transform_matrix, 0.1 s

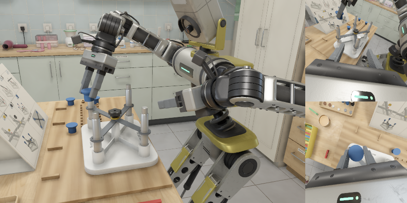R 469 93 255, 39 21 -90, 50 -87 1, 41. L 267 279 274, 34 -85 -40, -93 -37 0, 68. Base. Camera 507 854 507, -28 -89 -35, -96 30 2
right matrix: 0.778 0.496 0.386 0.469 0.447 -0.869 0.214 0.093 0.441 0.006 -0.897 0.255; gripper: 0.041
left matrix: 0.150 -0.927 0.343 0.267 -0.375 -0.375 -0.848 0.279 0.915 -0.001 -0.404 0.274; gripper: 0.068
base: 0.000 0.000 0.000

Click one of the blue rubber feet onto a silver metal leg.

right matrix: 0.707 0.612 0.355 0.460 0.546 -0.791 0.276 0.120 0.450 -0.002 -0.893 0.256; gripper: 0.040
left matrix: 0.150 -0.927 0.343 0.267 -0.374 -0.375 -0.848 0.279 0.915 -0.001 -0.403 0.274
